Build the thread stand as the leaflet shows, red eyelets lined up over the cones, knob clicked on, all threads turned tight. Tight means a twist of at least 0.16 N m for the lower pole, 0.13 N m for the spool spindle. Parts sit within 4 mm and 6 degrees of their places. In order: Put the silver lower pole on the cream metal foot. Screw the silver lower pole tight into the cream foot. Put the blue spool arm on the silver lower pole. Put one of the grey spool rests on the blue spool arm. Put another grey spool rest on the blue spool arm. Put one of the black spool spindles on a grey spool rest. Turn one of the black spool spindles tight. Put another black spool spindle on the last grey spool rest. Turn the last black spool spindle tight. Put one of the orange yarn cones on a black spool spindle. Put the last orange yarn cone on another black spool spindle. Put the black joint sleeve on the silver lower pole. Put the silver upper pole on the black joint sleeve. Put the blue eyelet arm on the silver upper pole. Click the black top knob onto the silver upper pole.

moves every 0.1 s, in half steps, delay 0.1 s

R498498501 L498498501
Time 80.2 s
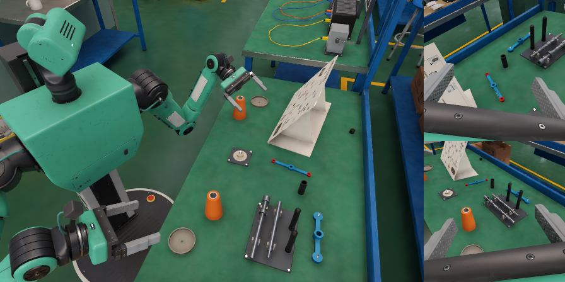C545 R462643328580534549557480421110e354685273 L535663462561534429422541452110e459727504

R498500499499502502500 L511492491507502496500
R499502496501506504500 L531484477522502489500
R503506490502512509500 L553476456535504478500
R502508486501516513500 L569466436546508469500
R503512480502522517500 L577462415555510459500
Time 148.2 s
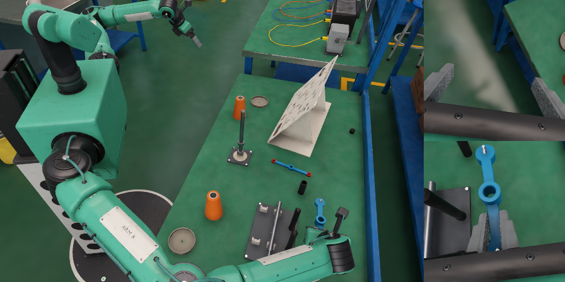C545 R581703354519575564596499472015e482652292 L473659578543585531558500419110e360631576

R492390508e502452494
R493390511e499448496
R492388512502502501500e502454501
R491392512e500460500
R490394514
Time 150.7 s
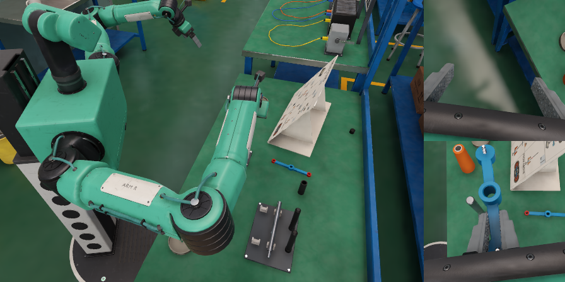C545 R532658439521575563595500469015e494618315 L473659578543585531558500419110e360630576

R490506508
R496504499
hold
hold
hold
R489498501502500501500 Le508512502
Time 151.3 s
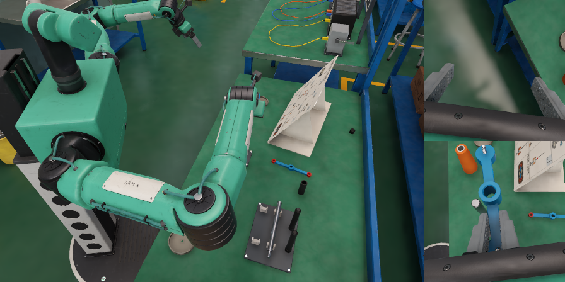C545 R531659440521575563595500469015e495618316 L473659578543585531558500419110e360630576

R482498505
R473500509502498501500
R468502510
R473510507
R484510504501498498500
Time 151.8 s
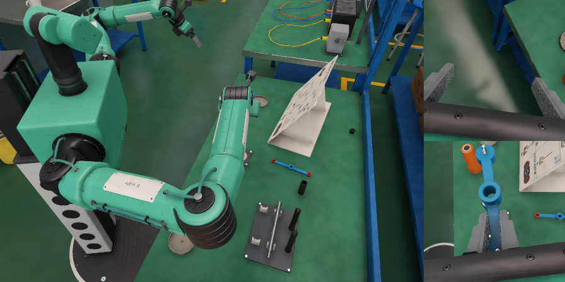C545 R525660443520574564595501470015e495618317 L473659578543585531558500419110e361632576

R492514500
R496522499
R499538498502500501500
R499552498
R499566498e507526504
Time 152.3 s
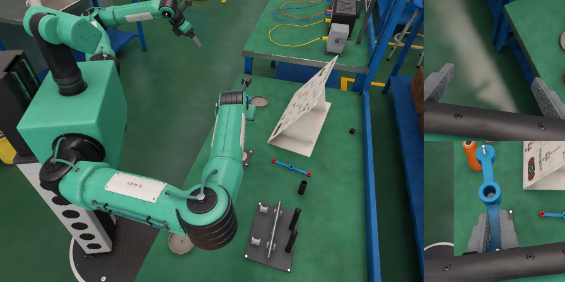C545 R524668443519574564596500471015e496623317 L473659578543585531558500419110e361632576

R496576499
R496580499
R498580499
R498580499
R496576499e508538510
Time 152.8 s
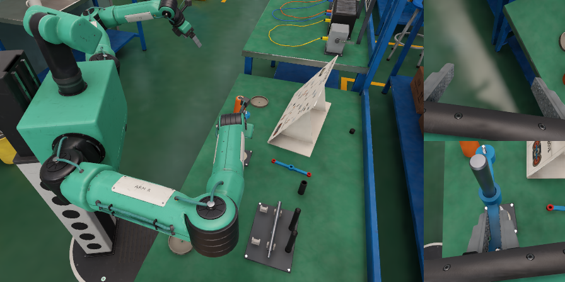C545 R524689443519574564596500471015e498633318 L473659578543585531558500419110e361632576

R496562499e506532510
R496542499
R498526499
R498512499
R498502499
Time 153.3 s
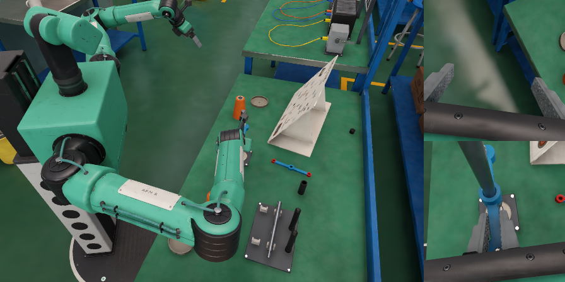C545 R524703443520574564596500470015e499639320 L473659578543585531558500419110e361632576

hold
hold
R498498499500500500527
hold
hold
hold
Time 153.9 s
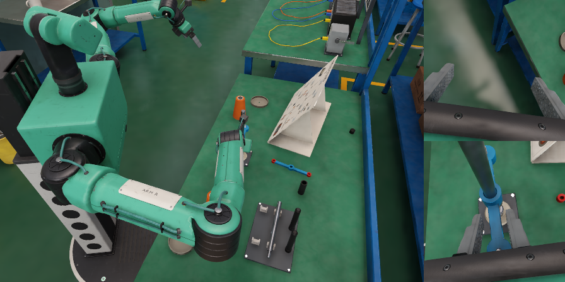C545 R524703444520574564596500470042e499640320 L473659578543585531558500419110e361632576

hold
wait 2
R496488493
R495478486
R495466474500502500500
R493460463500506500500
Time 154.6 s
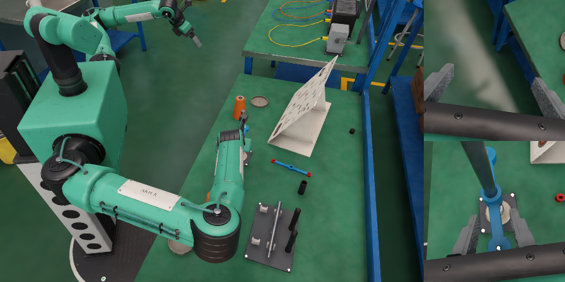C545 R524700442520574564595500470042e498637317 L473659578543585531558500419110e361632576

R496456447499512502500e478470461
R501458434497518503500
R507466421495526505500
R509476415495532505500
R510478411495534505500e460484448
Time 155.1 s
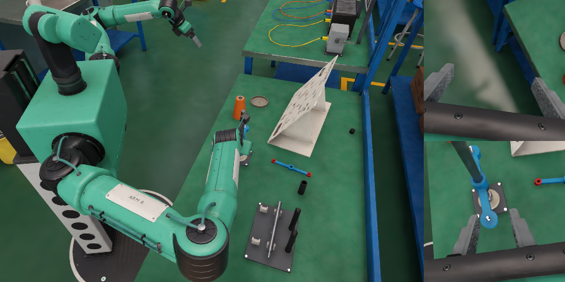C545 R524690425528577558589502454042e489631302 L473659578543585531558500419110e360631576

R510478409495536505500e457482445
R510478409495536505500e457486451
R511480408493536504500e458488455
R511480408493536504500e458490457
R508480409495536505500e456492457
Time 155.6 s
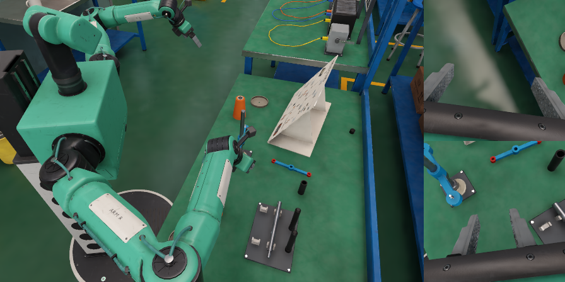C545 R527685401542581542569502428042e477628288 L473659578543585531558500419110e361632576

R508480409495536505500e457492461
R508480409495536505500e458492466
R508482417495532505500
R506484431495526503500
R505488452495520503500
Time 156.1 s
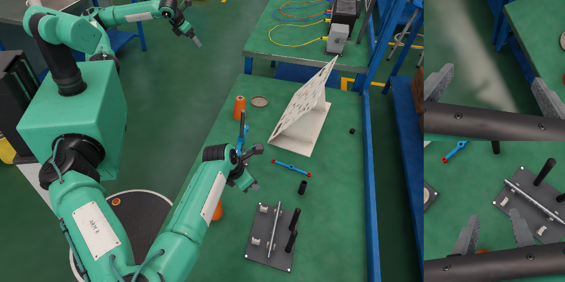C545 R529680378548584524543502410042e466627279 L473659578543585531558500419110e361632576

R503492468498512501500
R500496484498506499500
hold
hold
R498498499
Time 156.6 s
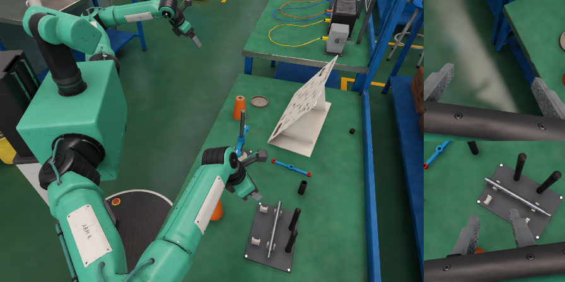C545 R530679372550585519536500407042e464627277 L473659578543585531558500419110e361632576

hold
B500507497
B500519491
B499532484
B499543479
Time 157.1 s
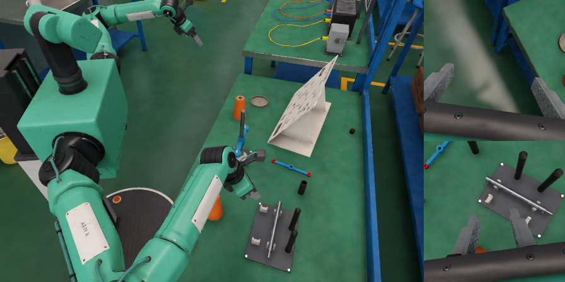C545 R528679375550585518533500406042e460627283 L477658582543585530556501417110e364632584

B500552475
B500559472
B500563470
B500563469
B500561470
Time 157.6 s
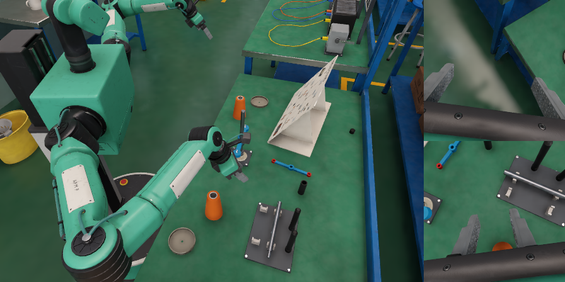C545 R520679392552585512523500403042e442627307 L491659604546585525547500412110e379632617

B499556473
B499548476
B500538481
B500526487
B500513494
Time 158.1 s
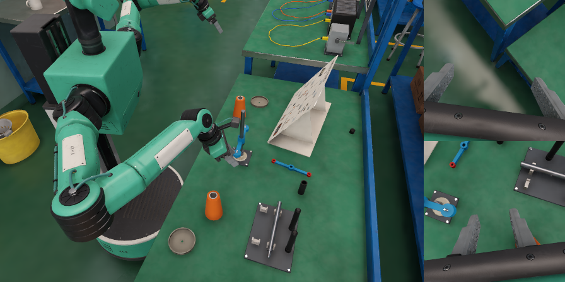C545 R516679405553585508515500401042e431627326 L503659618548585521540500408110e393632640

hold
hold
hold
hold
hold
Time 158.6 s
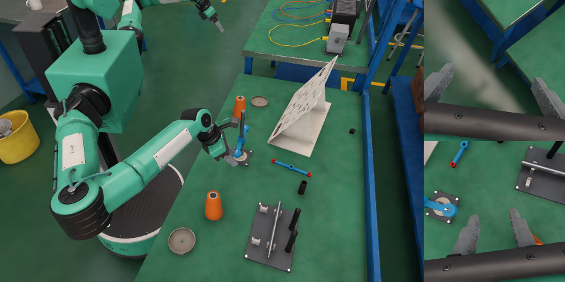C545 R515679405553585508515500401042e431627326 L504659618548585521539500408110e393632641

hold
hold
R491504489499502502505
R481510480501506504516
R468518464502510507500
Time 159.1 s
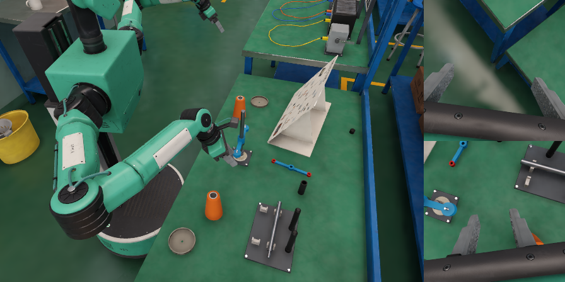C545 R514680403551585507513500401058e429627326 L504659618548585521539500408110e393632641

R456526449501512511511
R445532435500516515500
R439538427500518515511
R434540424502520517500
R432540423502520517510
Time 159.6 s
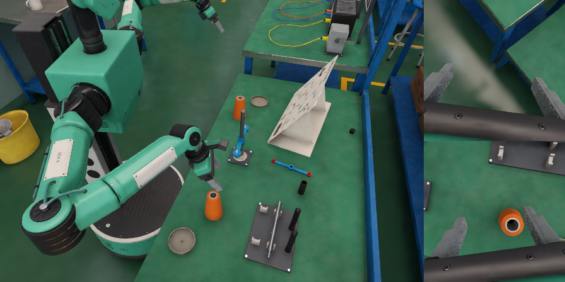C545 R499689386541591501498502400080e411634320 L504659618548585521539500408110e393632640

R435540426500520516500
R435540426500520516511
R435538426502520517500
R433538426502520517509
R438540429500518516500
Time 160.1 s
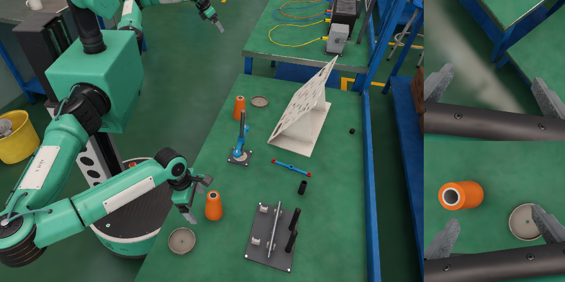C545 R482700366526596496479502402110e390641317 L504659618548585521539500408110e393632641

R445542435500516515500
R458542449501512511500
R470538465500510508500
R484528481
R496520493499502502500
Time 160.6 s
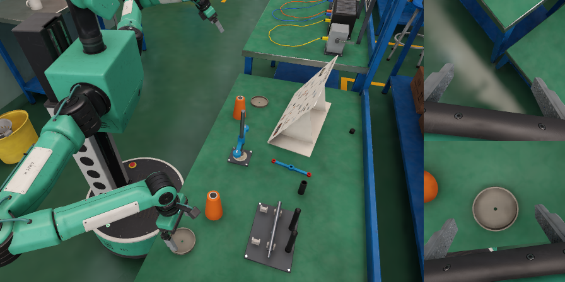C545 R472711354517598495469500405110e380644318 L504659618548585521539500408110e394632641

R498510499
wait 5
R500498500
hold
hold
hold
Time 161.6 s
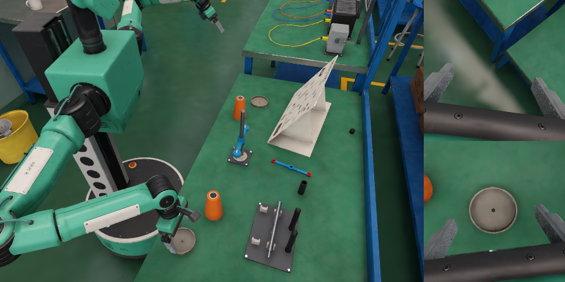C545 R472712354516599495469500405110e380644318 L504659618548585521539500408110e394632641

R497506503
R494514507
R494524507
R496534507
R498542506
R501546502
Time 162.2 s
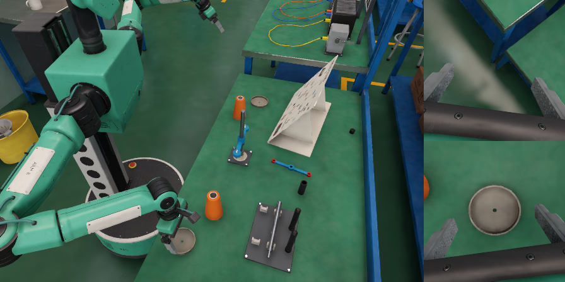C545 R471719355516599494469500405110e382644318 L504659618548585521539500408110e394632641

R502544499
R502536499
R502524499
R502514501
R500506500
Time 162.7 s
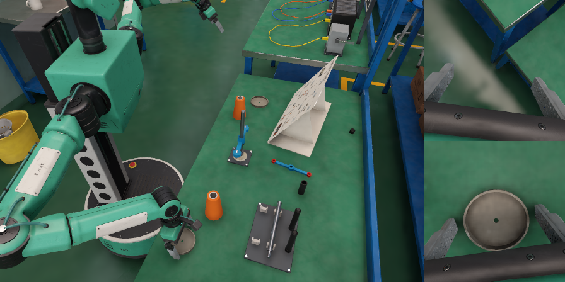C545 R472728355516599494468500405110e386644318 L504659618548585521539500408110e394632641

hold
hold
hold
R499498498501500498460
R499498498501500498460
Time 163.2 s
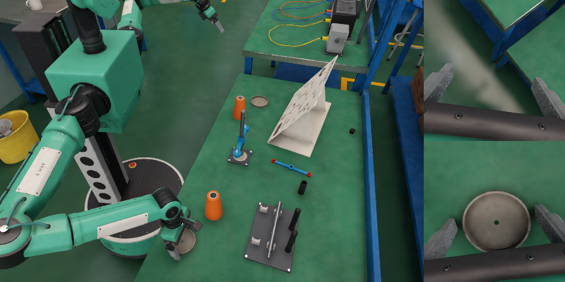C545 R473729355517598495468500405106e386644318 L504659618548585521539500408110e393632641

R498498499500500500460
R498498499500500500490
R498498499500500500490
R498498499500500500490
hold
hold
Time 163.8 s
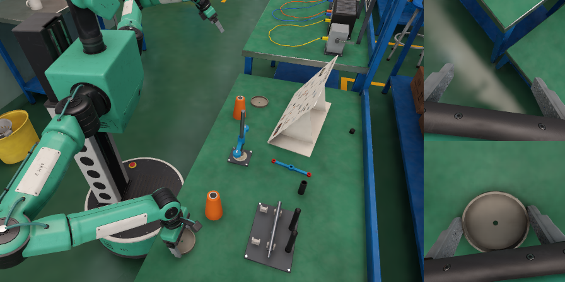C545 R472729355517598495468500405091e386644318 L504659618548585521539500408110e394632641

hold
R499490502
R499480502
R504462509500496500500
R510446517500494500500
R519432530500490500500
R524422540500488500500
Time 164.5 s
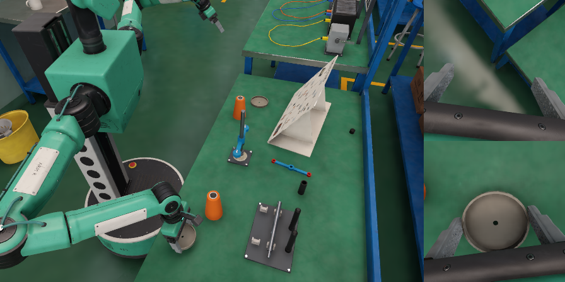C545 R474720358517598495471500404091e387643318 L504659618548585521539500408110e393632641

R529416547500484500500
R531416552500482500500
R535422555500482500500
R538430560500484500500
R540446567500484500500e584474510
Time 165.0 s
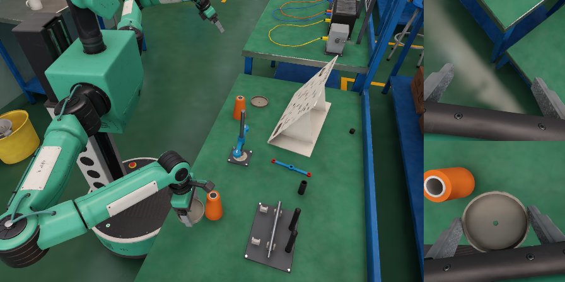C545 R483698371518598498487500401091e401640318 L504659618548585521539500408110e394632641

R545464572500482500500e589466514
R551480580500482500500e600472521
R553492587500482500500e608482529
R554498589501482498500e608484538
R554498589502482499500e602484542
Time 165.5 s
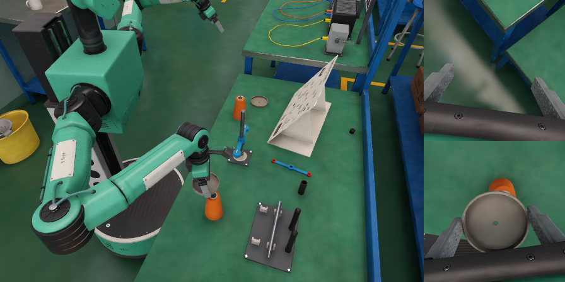C545 R497691393517599500503499400091e429633325 L504659618548585521539500408110e393632641

R553498587502484499500e598486550
R553498587500484500500e597488555
R554500589500482500500e595494561
R554500589501482498500e587494563
R552500583501484498500e576494562
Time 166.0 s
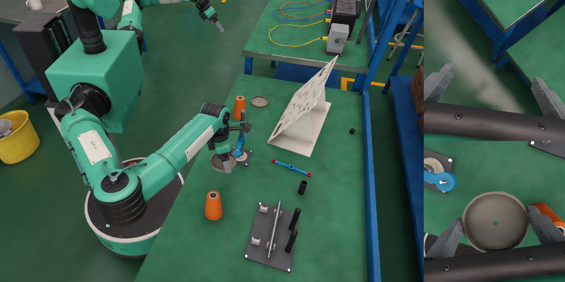C545 R512691417516599503519500402091e455630340 L504659618548585521539500408110e393632640

R547502573501486498500
R536508559502488499500
R524512542502490499500
R511512522
R503508505
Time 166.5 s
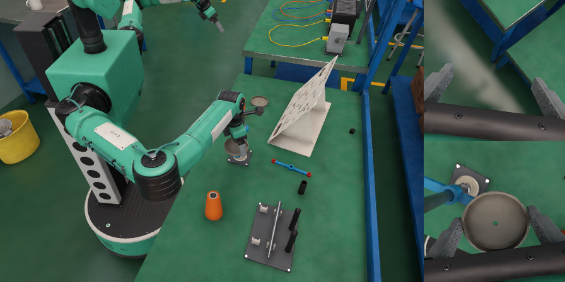C545 R523694434517598505530500405091e467631351 L504659618548585521539500408110e393632640

R500504500
hold
hold
hold
hold
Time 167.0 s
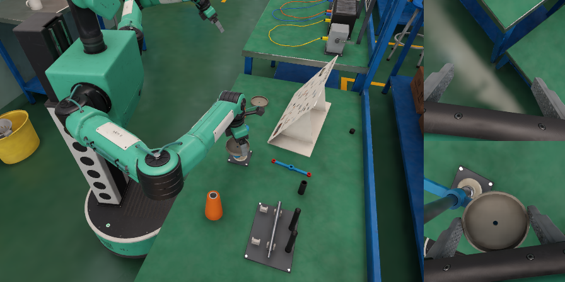C545 R523695434517598506530500405091e467631352 L504659618548585521539500408110e393632640

hold
R497498497
hold
R497498497
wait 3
R499500498
R499504498
R499506498
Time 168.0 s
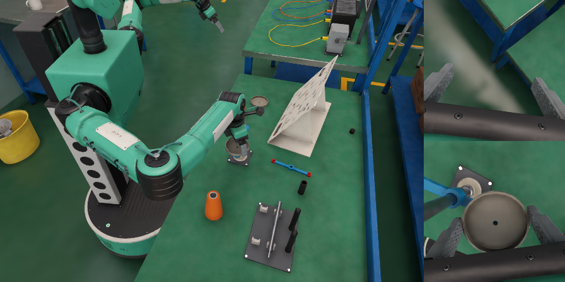C545 R523695434517598506530500405091e467632351 L504659618548585521539500408110e393632640

R499508498
R499508498
R499510498
R498510499
R498508499
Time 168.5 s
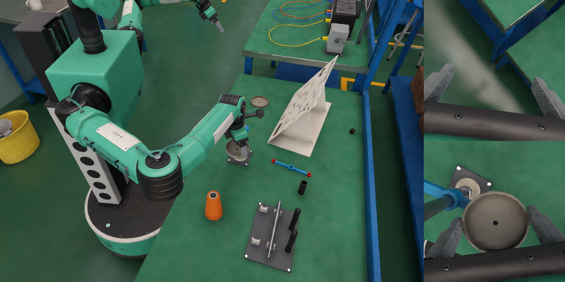C545 R523698433517598505530500405091e467633351 L504659618548585521539500408110e393632640

R498508499
R499508498
R497508497
R497508497
R498510499
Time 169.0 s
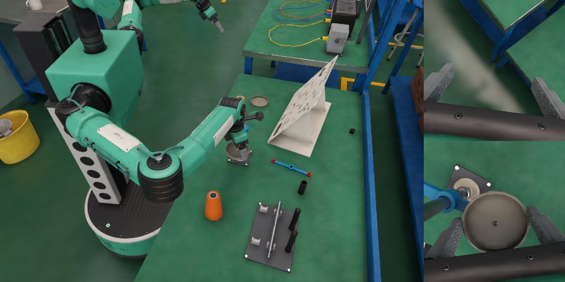C545 R523700433517598505530500405091e467634351 L504659618548585521539500408110e393632640

R498510499
R498508499
R498508499
R499498498500500500500
hold
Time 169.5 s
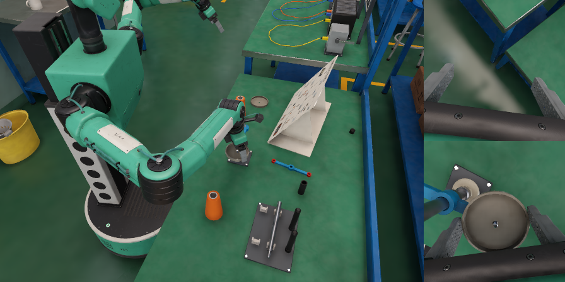C545 R523702434517598506530501405091e467635351 L504659618548585521539500408110e393632640

R498498499
hold
hold
hold
R498500499498500499518
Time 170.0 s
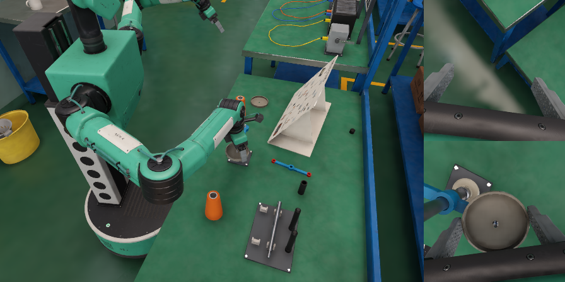C545 R523702434517598506530500405091e467635351 L504659618548585521539500408110e393632640

hold
hold
R499498498
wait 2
R497486497502500501500 L503504490500504500500
R495474495 L510512478500508500500
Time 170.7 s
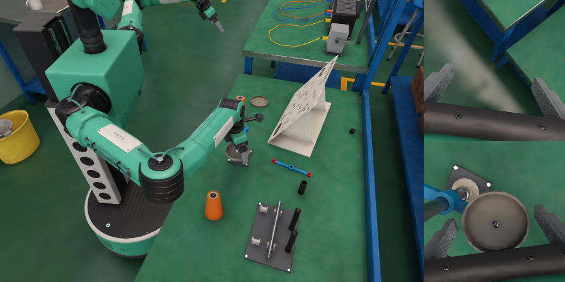C545 R523702434517598505530500405109e467635351 L504659618548585521539500408110e394632641

R495462488502500499500 L521524462500514500500
R495452480501502496500 L532534451500520500500
R496448462502504494500 L540544438500524500500
R497454441502506492500 L544550429500528500500
R502464418503508488500 L548554424500530500500
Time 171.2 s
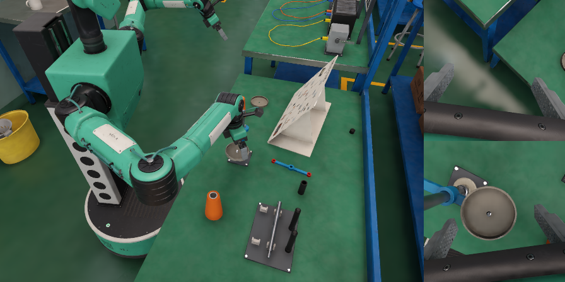C545 R522690428520598506528500404109e460631344 L512668606551585512523500403110e405634642

R506476402502510484500e430498444 L546554423500530500500
R506482394503510482500e421504441 L546554423500530500500
R506482394503510482500e418510444 L545554425500530500500
R507482392503512482500e418514451 L547554426500530500500
R509482392502512484500e420510458 L547554426500530500500
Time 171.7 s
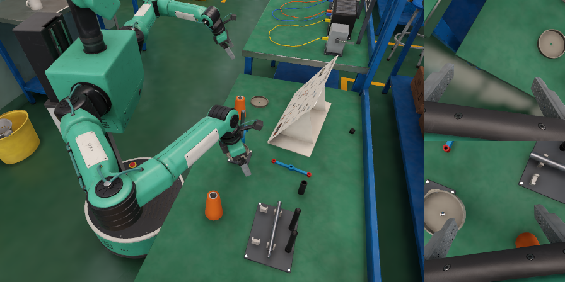C545 R524684401535593506519499402109e438632329 L525684586551586498495501400110e424642640

R509480392502512484500 L545554425498530499500
R508482394503512482500 L545554425498532499500
R505484406502510484500 L545552427500530500500
R504486418504508486500 L543554427500530500500
R504488441503506490500 L542556429500528500500e569538467
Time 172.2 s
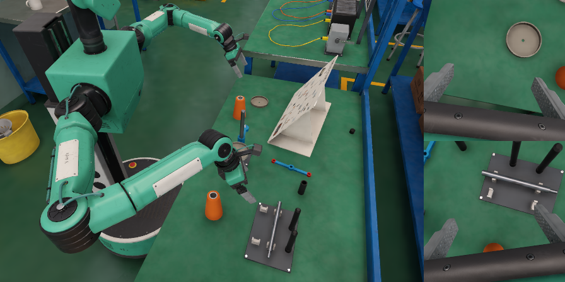C545 R526680374549587505509500400109e419636321 L538698566548586483467500406110e443653634

R502492463500504494500 L540554436501526498500e560532469
R500496484 L535548449501520498500
L525542463500514500500
L515530477
L506520491
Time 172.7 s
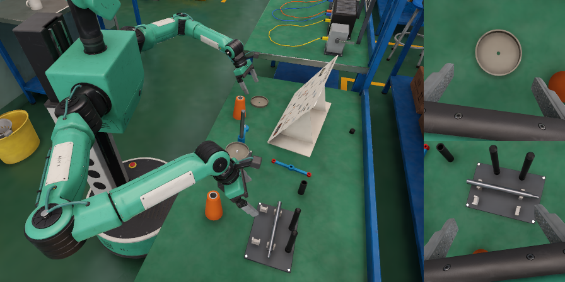C545 R527679366553585504507500400109e416636320 L548712552544586475450500414110e455661627

L502508499
hold
hold
L498498499500502500500
hold
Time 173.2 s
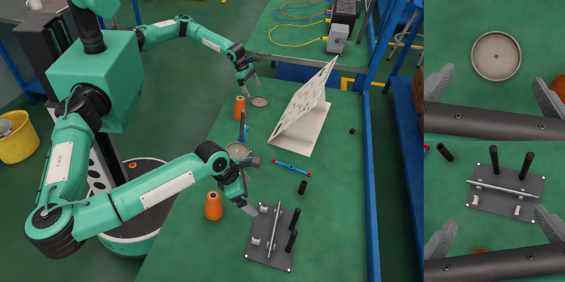C545 R527679366553585504507500400109e416636320 L549714551544586474449500414110e455661627

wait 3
L498498501
R499498502
L499500502
L499500502
hold
hold
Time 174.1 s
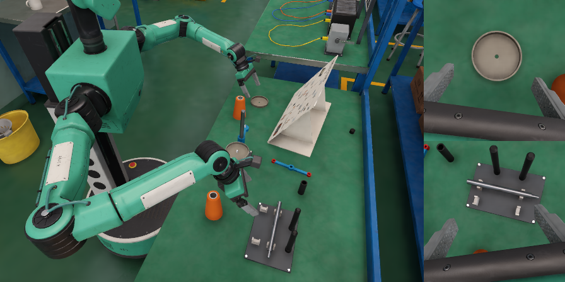C545 R527679367553585504507500400109e416636320 L549714551544586474449500414110e455661627

L504500495
L509504490
L516512486498500499500
L523518483
L526528482
L526534482
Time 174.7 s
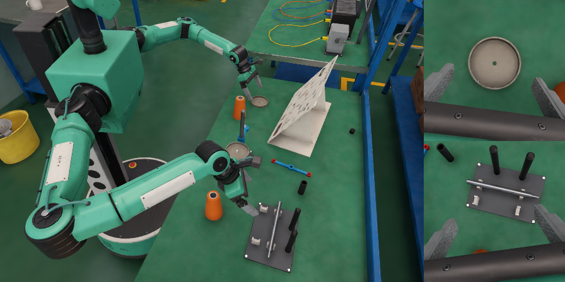C545 R527679367553585504507500400109e416636320 L553718548544586473449499414110e460665623

L521534485501498498500
L515530490
L510522494
L505512497
L502504499
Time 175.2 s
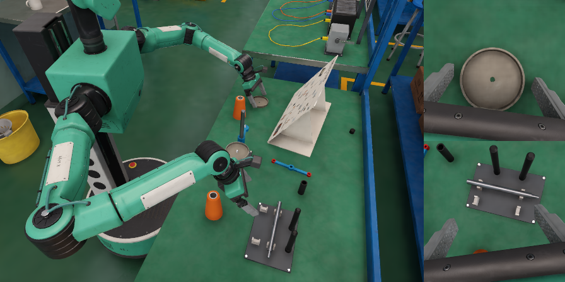C545 R527679367553585504507500400109e416636320 L558726545545586474450500413110e464669619

hold
hold
L498498499
L498498499500502500460
L498498499500502500460
L500498500500500500460
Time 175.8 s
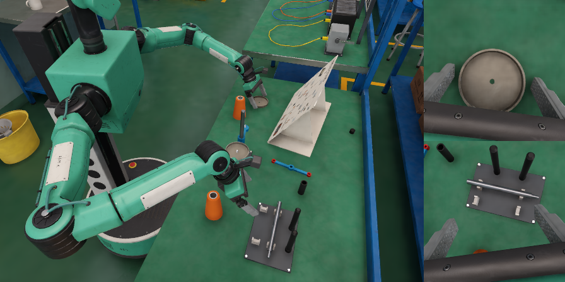C545 R527679367553585504507500400109e416636320 L558726544545586474449500414091e464669619

L500498500500500500490
L500498500500500500490
R498498501 L498498501500500500490
hold
hold
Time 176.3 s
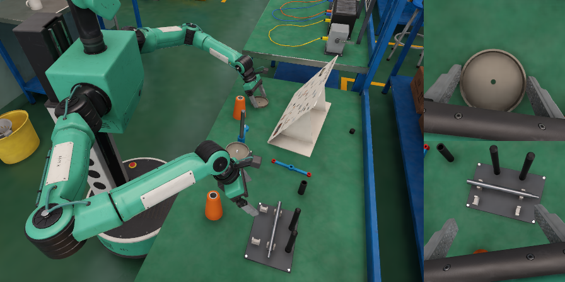C545 R527679367553585504507500400109e416636320 L559726545545586474449500414091e464669619

hold
L499490498
L499480496
L498466483500504500500
L499456466500506500500
L499446444500508500500
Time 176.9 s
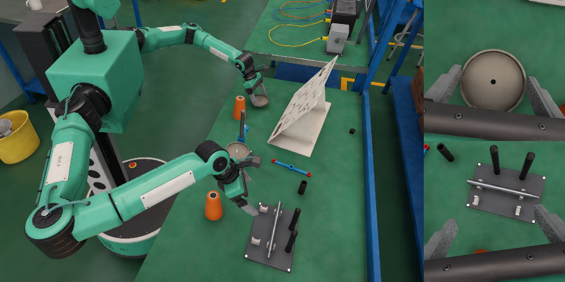C545 R527679367553585504507500400109e416636320 L559720541544586473447500415091e466668618

L500442425500510500500e544488466
L499442411500514500500
L499442404500514500500
L498444402500514500500
L495446403500514500500
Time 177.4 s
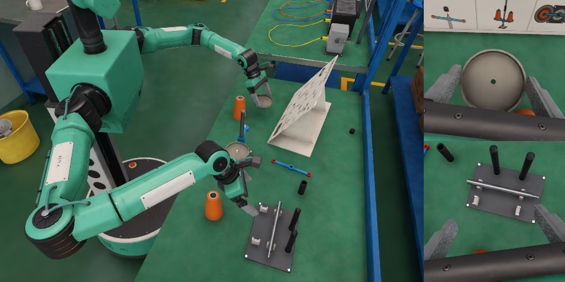C545 R527679367553585504507500400109e416636320 L558705517540586468438500422091e479665607

L486450405500516500500
L475456408500514500500
L458466410498514499500
L445474412498514499500e530492458
L434478416500516500500
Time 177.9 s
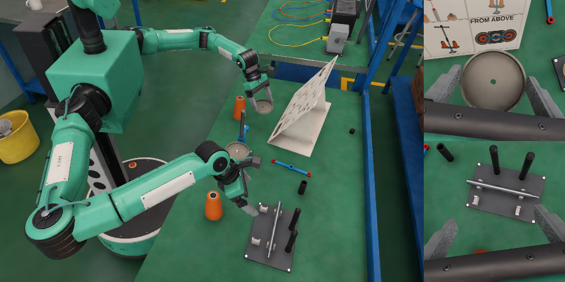C545 R527679367553585504507500400109e416636320 L550695492536586463428500431091e489663594

L429480418500516500500
L430486421500514500500
L436492429500512500500
L449498445498510499500
L461502460498508499500
